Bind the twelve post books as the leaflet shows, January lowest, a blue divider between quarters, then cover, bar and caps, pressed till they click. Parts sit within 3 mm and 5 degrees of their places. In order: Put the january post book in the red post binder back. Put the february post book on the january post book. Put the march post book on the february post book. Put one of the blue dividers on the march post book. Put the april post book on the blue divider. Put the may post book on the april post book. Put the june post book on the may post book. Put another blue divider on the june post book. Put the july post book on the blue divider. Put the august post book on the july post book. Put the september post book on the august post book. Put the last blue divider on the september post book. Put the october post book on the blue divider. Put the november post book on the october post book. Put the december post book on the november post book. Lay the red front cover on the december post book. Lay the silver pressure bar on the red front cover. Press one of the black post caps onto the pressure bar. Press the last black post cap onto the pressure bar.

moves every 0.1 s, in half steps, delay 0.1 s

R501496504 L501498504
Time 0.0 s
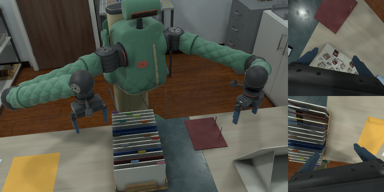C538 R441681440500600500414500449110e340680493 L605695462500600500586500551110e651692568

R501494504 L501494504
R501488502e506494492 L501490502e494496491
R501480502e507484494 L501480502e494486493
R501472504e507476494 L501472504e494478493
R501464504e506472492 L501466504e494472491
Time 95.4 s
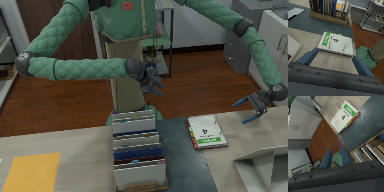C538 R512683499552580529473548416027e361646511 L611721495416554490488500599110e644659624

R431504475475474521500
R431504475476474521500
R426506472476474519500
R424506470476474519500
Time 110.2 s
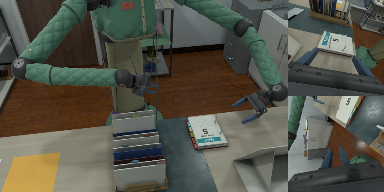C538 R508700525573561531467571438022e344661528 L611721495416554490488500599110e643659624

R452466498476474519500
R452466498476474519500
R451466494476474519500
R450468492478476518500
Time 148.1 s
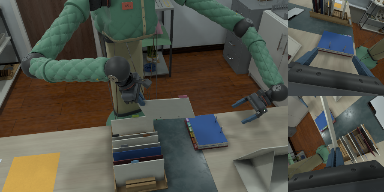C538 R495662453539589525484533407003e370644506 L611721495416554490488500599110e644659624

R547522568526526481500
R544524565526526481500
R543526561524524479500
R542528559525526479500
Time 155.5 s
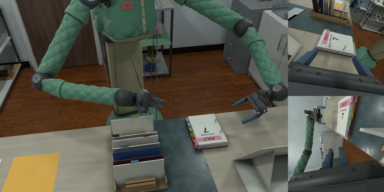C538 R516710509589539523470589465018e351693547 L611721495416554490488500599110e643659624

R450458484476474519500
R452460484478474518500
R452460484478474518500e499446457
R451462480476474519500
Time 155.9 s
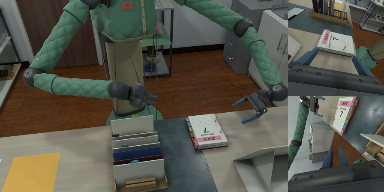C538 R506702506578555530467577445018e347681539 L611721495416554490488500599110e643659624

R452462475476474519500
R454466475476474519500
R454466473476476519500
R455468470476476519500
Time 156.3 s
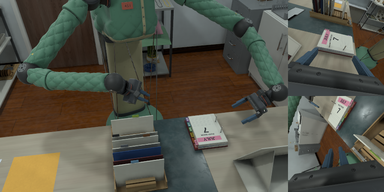C538 R497695501564570532470562427018e345670532 L611721495416554490488500599110e643659624

R454468467478476518500
R455470462476474519500
R454470458476474519500
R455474456476476519500
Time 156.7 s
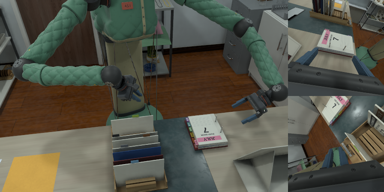C538 R487689494549582529477545414018e345662527 L611721495416554490488500599110e643659624

R454474450476476519500
R455478446476476519500
R455482439476476519500
R456486433476476519500
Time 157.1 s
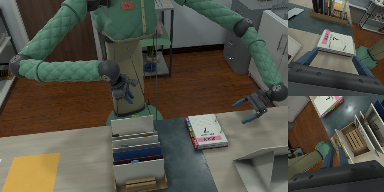C538 R478684483533592522488527404018e346654523 L610721495416554490488500599110e643659624

R453492423476476519500
R455502415476476519500
R457514406478478518500e527482476
R462526409481482515500
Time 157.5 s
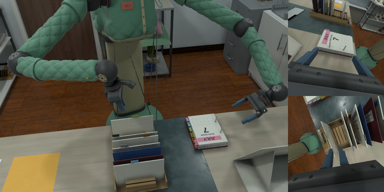C538 R469683468518598511503510401018e347649519 L610721495417554490488500599110e644659624

R469534421486486510500
R478538442491492506500
R486534462495496503500
R491526480
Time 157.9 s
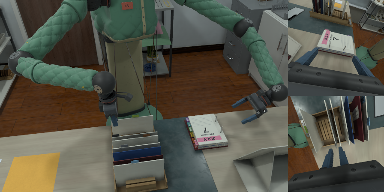C538 R463690451509600503513502401018e350648517 L610721495417554490488500599110e644659624

R494516491
hold
R499500502
hold
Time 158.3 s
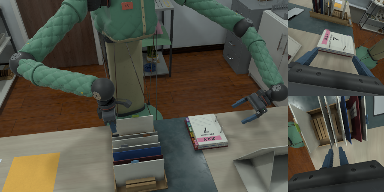C538 R461694448509600502514501401018e351649517 L610721495417554490488500599110e644659624

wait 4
R501498502
hold
hold
hold
R499508502498500501492
R501524502
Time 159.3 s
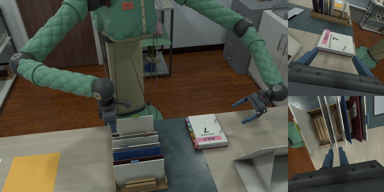C538 R461695448509600502513500401018e351649517 L610721495416554490488500599110e644659624

R501544502
R502558501500498500500
R503560503
R505558503
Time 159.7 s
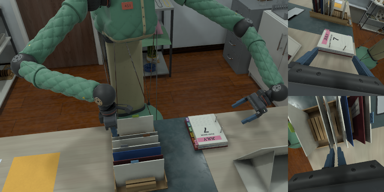C538 R462703448508600501514500401010e351652518 L610721495417554490488500599110e644659624

R505548503
R505544503
R501530504
R501518504
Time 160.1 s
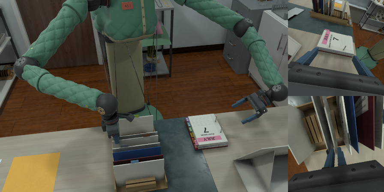C538 R463714448508600501514500401010e353656519 L610721495417554490488500599110e644659624

R501504502
hold
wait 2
R499498502500500500490
Re513500493
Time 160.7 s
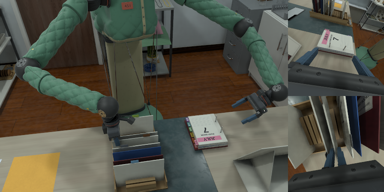C538 R463717448508600501514500401010e353658520 L610721495416554490488500599110e644659624

hold
hold
R501488502
R501478502
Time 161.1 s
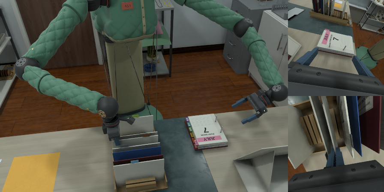C538 R463717448508600501514500401003e353657519 L610721495416554490488500599110e644659624

R498456501
R499432502
R501406502499500498500
R501390504
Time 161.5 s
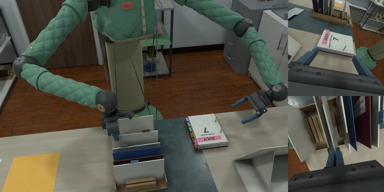C538 R463708448508600501514500401003e352654518 L610721495417554490488500599110e644659624

R501382502
R501380502e513462478
R503388505e517464477
R509398512501502498500e521470478
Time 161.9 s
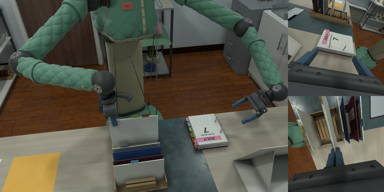C538 R463684448509600501514499401003e351647516 L610721495416554490488500599110e644659624

R524414527505506497500
R543422547511510493500
R563440566515516488500
R576458575521520484500
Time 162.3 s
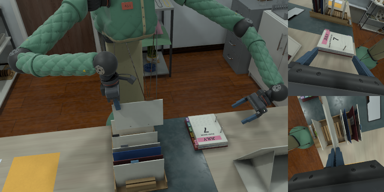C538 R469667455512599505509504401003e354641513 L610721495417554490488500599110e644659624

R580478576524524481500
R577494571526526481500
R568506563525526479500
R563512558525524479500e526542504
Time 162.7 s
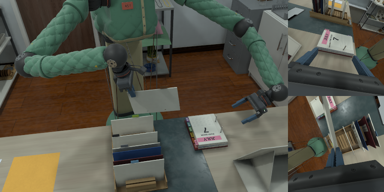C538 R485664469526595517494520402003e360646511 L611721495416554490488500599110e644659624

R558516555525526479500
R554518550524526481500
R553522546524526479500
R550524543524524479500
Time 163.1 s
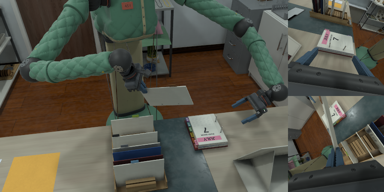C538 R497668480542586527480538410003e362655513 L611721495416554490488500599110e644659624

R550526541525526479500
R548528539526526481500
R545528536524524481500
R547530535524526479500
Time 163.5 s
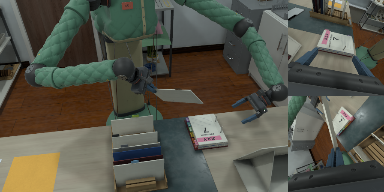C538 R508674488559574532471556423003e363665518 L611721495416554490488500599110e644659624

R546530533524526479500
R544532532524526479500
R541532531524526481500
R541536531524524481500e514558536
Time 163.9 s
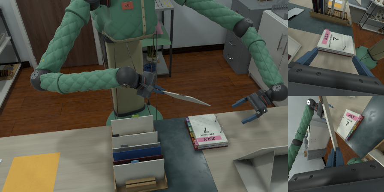C538 R517681494574560531467572439003e364677525 L611721495416554490488500599110e644659624

R543538530525524479500e516560537
R542540526524526479500e518562543
R544544528524526479500
R544544528524526479500
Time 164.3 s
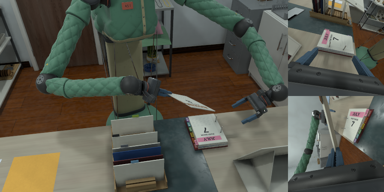C538 R527689500586544526469586459003e365688533 L611721495416554490488500599110e644659624

R546550527524526481500
R548556527526526481500
R551564528524526481500
R558574530522524482500
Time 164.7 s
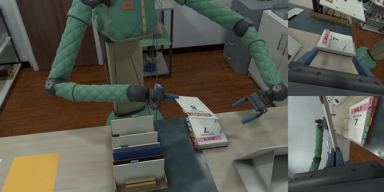C538 R537700505595528515475595481003e369702544 L611721496416554490488500599110e643659624

R559574528518522483500
R554574523515516488500
R546566519510512491500
R538550513
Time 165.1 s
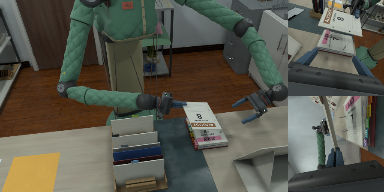C538 R549716510599516505484599496003e378716558 L611721496416554490488500599110e643659624

R527534509501502498500
R514518505
R505506505
hold
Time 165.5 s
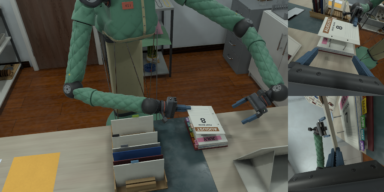C538 R554723511599515503485599498003e385721563 L611721495416554490488500599110e643659624

R498496501
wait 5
R496496499
hold
hold
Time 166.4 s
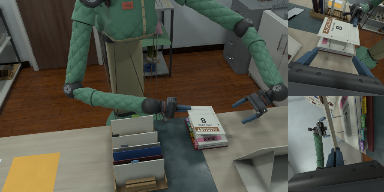C538 R554723511599515504485599498003e385721563 L611721495416554490488500599110e643659624

hold
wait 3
R509496502
R518498504e526502489
R526502504
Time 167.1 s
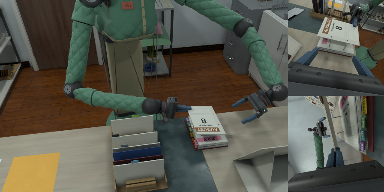C538 R556723511599515504485599498003e386721563 L611721495416554490488500599110e643659624

R524508504
R516512504
R503514503
R496516501
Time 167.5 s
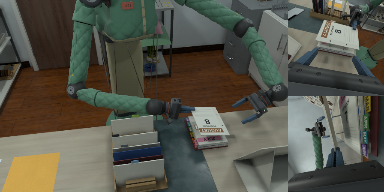C538 R560726512599515504485599498003e390722562 L611721495416554490488500599110e643659624

R497520503
R499530502
R499538502
R498530501
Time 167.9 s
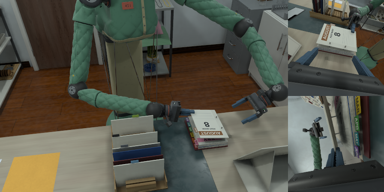C538 R560732512599515504485599498003e391724565 L611721495416554490488500599110e643659624

R498516501
hold
R498500501
hold
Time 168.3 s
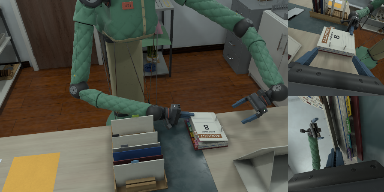C538 R560736512599515504485599498003e392725568 L611721495416554490488500599110e643659624

hold
R498496501500500500515
hold
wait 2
R496496501
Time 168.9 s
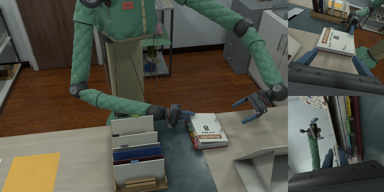C538 R560736512599515504485599498018e392725567 L611721495416554490488500599110e643659624

R486496502
R473496501
R457496501
R448496499
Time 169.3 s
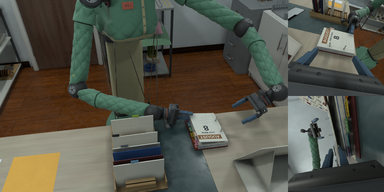C538 R556736512599515503485599498018e390725568 L611721495416554490488500599110e643659624

R440490499
R436480500498498501500
R428460502491492504500e440468476
R422442502486486510500
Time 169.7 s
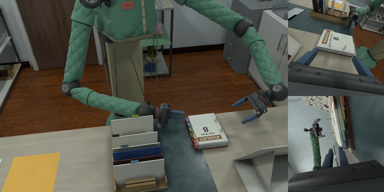C538 R544733511599516504484599497018e380723570 L611721496416554490488500599110e643659624

R424434501481480513500
R430436502477476516500
R438442502476474519500
R444448500476474519500
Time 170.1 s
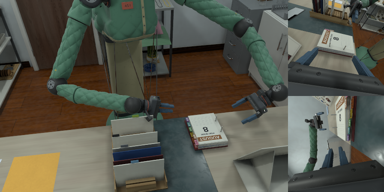C538 R529721512595527515476595480018e365712560 L611721495416554490488500599110e643659624

R450452499476474519500
R450456499476474519500
R452460498476474519500
R454462498476474519500
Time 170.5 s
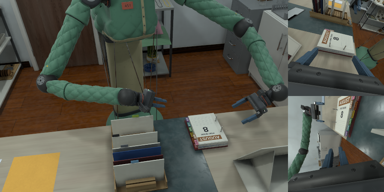C538 R519712511587543525469586460018e356699550 L611721495416554490488500599110e643659624

R455462495476474519500
R455464493476474519500
R455466493476474519500
R454466491476474521500
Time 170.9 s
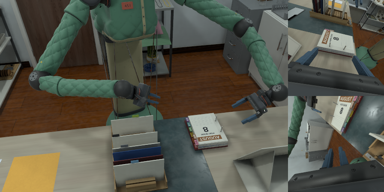C538 R510705510575559531467573440018e352688541 L611721495416554490488500599110e643659624

R454466491476474521500
R454468491476474519500
R454470489476474519500
R453468487476474519500
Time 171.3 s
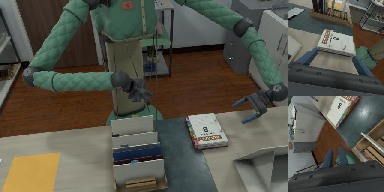C538 R501699508560573532471557423018e350678534 L611721495416554490488500599110e643659624

R451468486476474519500
R453470486476474519500
R449468480476474521500
R447470479476476521500
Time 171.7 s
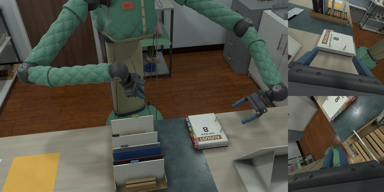C538 R491693505544585527480539410018e348668528 L611721495416554490488500599110e643659624

R444472475476474519500
R443474474476474519500
R439476466476476519500
R434478462476476519500
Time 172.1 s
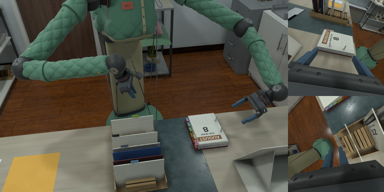C538 R480688499528594519493521403018e346660525 L611721495416554490488500599110e643659624

R428486453476476519500
R422496446476476519500e477462500
R428514447481480515500e476472504
R435528451487486512500
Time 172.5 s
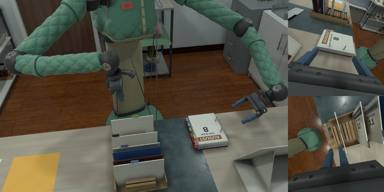C538 R465687489513599506508505400018e340651525 L611721495416554490488500599110e643659624

R456534466491492506500
R470532479495496503500
R485520491
R493510498498500501500
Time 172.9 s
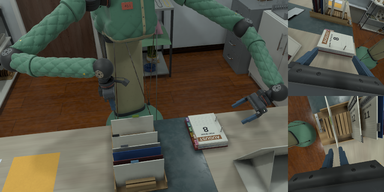C538 R457694482509600502513500401018e335649528 L610721495417554490488500599110e644659624

R498502501
hold
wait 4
R501498504
hold
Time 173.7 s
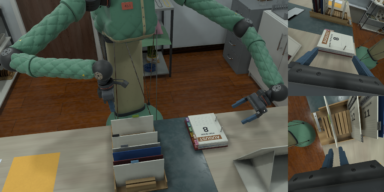C538 R456695481509600501513500401018e334649529 L610721495417554490488500599110e643659624

R501498504
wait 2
R501508502500500500494
R501522502
R501544502500498500500
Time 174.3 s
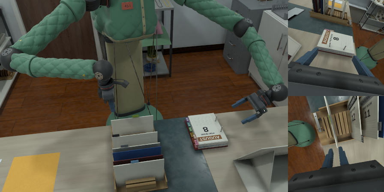C538 R457695482509600501513500401017e335649529 L610721495417554490488500599110e644659624

R502558501
R502562501
R503556503
R505550503
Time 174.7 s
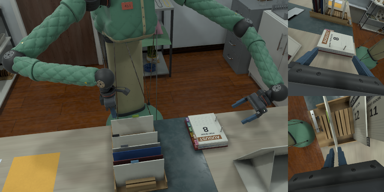C538 R457707482509600501514500401012e335653530 L610721495417554490488500599110e643659624

R505544503
R503530503
R501518502
hold
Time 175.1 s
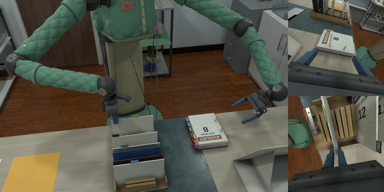C538 R458716482509600501514500401012e336657531 L610721495417554490488500599110e644659624

hold
hold
R499498502500500500488
hold
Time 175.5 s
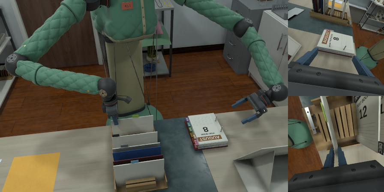C538 R458717482509600501514500401012e337657531 L610721495417554490488500599110e644659624

hold
hold
R501494502
R501486502
R501470502
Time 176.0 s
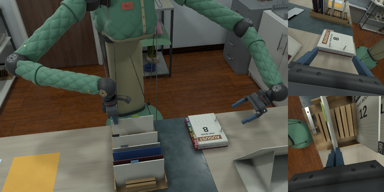C538 R458717482509600501514500401003e337657531 L610721495417554490488500599110e643659624

R499446502
R499420502
R501398502
R501388502e512466476
